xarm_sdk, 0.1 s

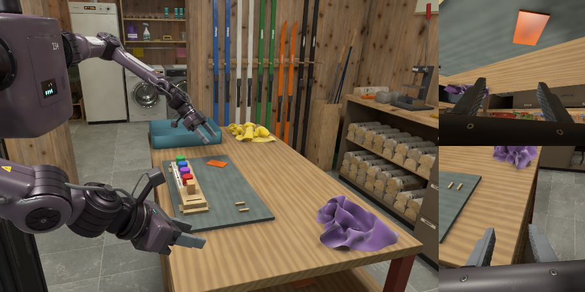R 484 -291 1034, 71 42 -57, 50 -86 0, 45. L 541 381 1000, 64 -30 -70, 43 90 0, 69. Base. Camera 505 -786 1414, 6 93 -36, 100 -6 1
right.set_servo_cartesian([484.3, -291.1, 1034.3, -179.6, -55.1, 30.0])
right.set_gripper_position(351)
left.set_servo_cartesian([540.8, 381.4, 1000.0, 179.7, 45.3, 154.2])
left.set_gripper_position(534)
base.move(0.0, 0.0, 0.0)

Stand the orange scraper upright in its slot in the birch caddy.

right.set_servo_cartesian([484.3, -290.9, 1033.8, -179.5, -55.1, 29.9])
left.set_servo_cartesian([548.4, 404.5, 968.0, 180.3, 45.1, 151.4])
left.set_gripper_position(506)
